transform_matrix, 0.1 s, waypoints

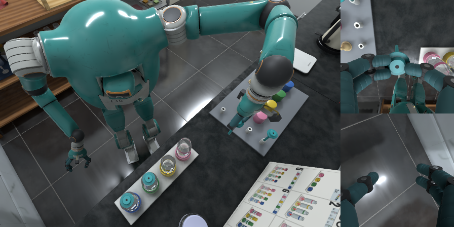R 148 -386 465, 35 -37 -86, -15 -93 34, 61, tips 0 -39 145, 12 39 146, -12 39 146. L 442 301 1014, 1 0 -100, 31 -95 1, 18, tips 0 19 129, 12 -17 130, -12 -16 130. Base. Camera 598 -35 1536, -46 23 -86, 41 91 3
right matrix: 0.926 -0.147 0.347 0.148 -0.007 -0.927 -0.374 -0.386 0.377 0.344 -0.860 0.465; gripper: 0.061; thumb: 0.000 -0.039 0.145; index: 0.012 0.039 0.146; middle: -0.012 0.039 0.146
left matrix: 0.952 0.306 0.013 0.442 0.306 -0.952 -0.003 0.301 0.011 0.007 -1.000 1.014; gripper: 0.018; thumb: 0.000 0.019 0.129; index: 0.012 -0.017 0.130; middle: -0.012 -0.016 0.130
base: 0.000 0.000 0.000

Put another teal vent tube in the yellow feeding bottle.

right matrix: 0.926 -0.147 0.347 0.148 -0.007 -0.928 -0.374 -0.386 0.377 0.344 -0.860 0.465
left matrix: 0.952 0.306 0.007 0.442 0.307 -0.952 -0.014 0.210 0.003 0.015 -1.000 1.036; gripper: 0.004; thumb: 0.000 0.015 0.127; index: 0.012 -0.012 0.128; middle: -0.012 -0.013 0.128
